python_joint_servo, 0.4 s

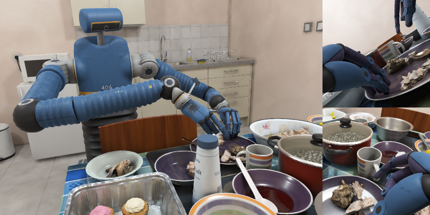R joints 89 7 -81 94 41 -62 101, 731 344 109, -1 59 -80, 100 6 3, 61, tips 15 -12 143, 15 94 143, 7 34 80, -9 31 71. L joints -18 60 20 130 25 -24 48, 616 468 32, 65 -22 -72, -74 1 -67, 0, tips 16 -41 143, 24 -48 143, 6 -47 143, -10 -49 138. Torso joints 219. Camera 1405 -42 423, -93 25 -27, 28 96 -5
right.servo_j([1.552, 0.119, -1.413, 1.637, 0.721, -1.090, 1.764])
right.gripper.move(0.061)
right.move_thumb(0.015, -0.012, 0.143)
right.move_index(0.015, 0.094, 0.143)
right.move_middle(0.007, 0.034, 0.080)
right.move_ring(-0.009, 0.031, 0.071)
left.servo_j([-0.313, 1.044, 0.353, 2.273, 0.432, -0.420, 0.829])
left.gripper.move(0.000)
left.move_thumb(0.016, -0.041, 0.143)
left.move_index(0.024, -0.048, 0.143)
left.move_middle(0.006, -0.047, 0.143)
left.move_ring(-0.010, -0.049, 0.138)
torso.move(0.219)

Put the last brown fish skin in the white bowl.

right.servo_j([1.531, 0.017, -1.421, 1.510, 0.701, -1.069, 1.797])
right.move_index(0.015, 0.094, 0.142)
left.servo_j([-0.313, 1.044, 0.354, 2.274, 0.432, -0.423, 0.830])
left.move_thumb(0.015, -0.039, 0.143)
left.move_index(0.023, -0.044, 0.141)
left.move_middle(0.006, -0.044, 0.142)
left.move_ring(-0.011, -0.048, 0.137)
torso.move(0.218)
